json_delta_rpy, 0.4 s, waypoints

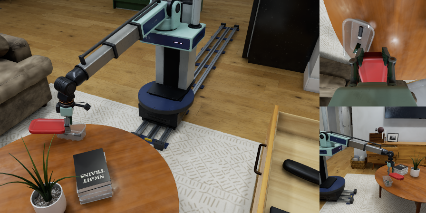R 853 -151 510, 7 -11 -99, 83 55 0, 49. Camera 1545 657 1333, -74 -34 -59, -42 91 1

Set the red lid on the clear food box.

{"arm": {"position": {"x": -55.0, "y": 47.2, "z": -2.0}, "rotation": {"roll": -2.0, "pitch": -1.4, "yaw": -18.8}, "grip": 0.37}}
